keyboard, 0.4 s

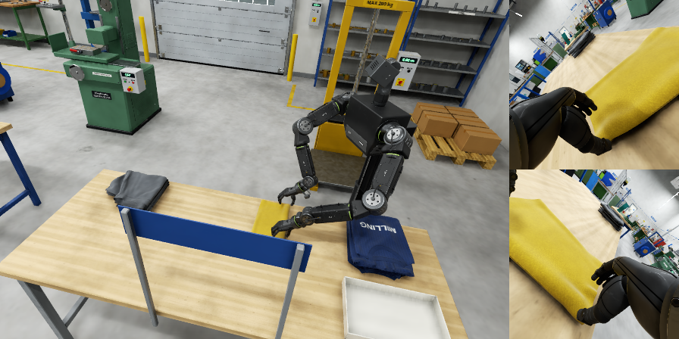R 257 1101 1214, -6 100 1, -99 -6 14, 52, tips 12 6 104, 17 72 105, 3 72 105, -11 72 102, -22 71 93. L 210 1101 984, -7 100 2, 98 7 -21, 52, tips 13 -7 105, 18 -72 105, 3 -72 105, -11 -72 102, -23 -74 92. Base. Camera 1155, 4 58 81, 100 -7 0

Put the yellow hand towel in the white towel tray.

R> d3 f10 s2 e1 j2 z7 thumb 0 -3 0 index 0 4 0 middle 0 4 0 ring 0 4 0 little 0 3 -1 L> d1 f9 w3 j2 z8 thumb 0 5 0 index 0 -4 0 middle 0 -4 0 ring 0 -4 0 little 0 -3 -1
